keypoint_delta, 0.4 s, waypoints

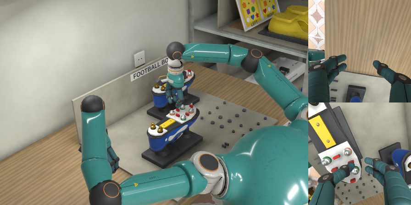R 39 890 1528, -3 100 9, -44 -10 89, 23, tips 0 -20 145, 12 19 147, -12 20 147. L -219 899 1138, 1 100 1, -82 0 58, 62, tips 0 40 145, 12 -39 146, -12 -39 147. Base. Camera 1076, -3 50 86, 100 5 0

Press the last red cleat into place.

R500511500501501497497500505t500499500i500501500m500499499 L500500500496500503504500497t500500500i500500500m500500500 B500500500
